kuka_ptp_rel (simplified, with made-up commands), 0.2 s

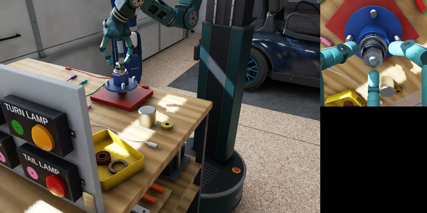R joints 3 16 103 -32 -94 -134, 490 -77 989, 0 0 -100, -53 85 0, 50, tips 0 -34 152, 29 16 152, -29 17 152. Torso joints 805. Base. Camera 1040 665 1308, -63 -61 -49, -70 72 0

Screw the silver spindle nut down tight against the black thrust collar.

PTP_REL {A1 0.52, A2 -0.99, A3 1.59, A4 2.12, A5 1.65, A6 -3.56}
GRIP(41.5)
SET_thumb({thumb_x 0.0, thumb_y 5.4, thumb_z 0.2})
SET_index({index_x -4.3, index_y -1.7, index_z 0.3})
SET_middle({middle_x 3.0, middle_y -2.1, middle_z 0.1})
